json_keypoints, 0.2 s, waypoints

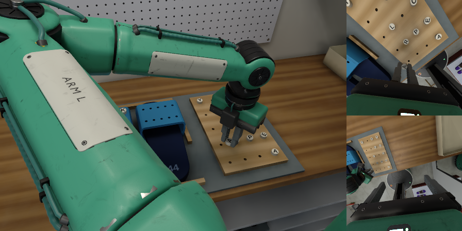R 488 -187 399, 0 0 -100, 0 -100 0, 110. L 466 92 90, 0 0 -100, -75 -66 0, 15. Camera 75 304 565, 71 -13 -69, -15 -99 3
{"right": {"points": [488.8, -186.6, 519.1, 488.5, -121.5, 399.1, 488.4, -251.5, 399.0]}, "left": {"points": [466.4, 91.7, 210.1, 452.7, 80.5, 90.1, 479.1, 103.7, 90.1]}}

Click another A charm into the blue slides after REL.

{"right": {"points": [488.7, -186.0, 519.4, 488.6, -121.0, 399.4, 488.4, -251.0, 399.4]}, "left": {"points": [496.6, 183.0, 234.7, 487.0, 178.0, 114.7, 504.6, 188.1, 114.6]}}
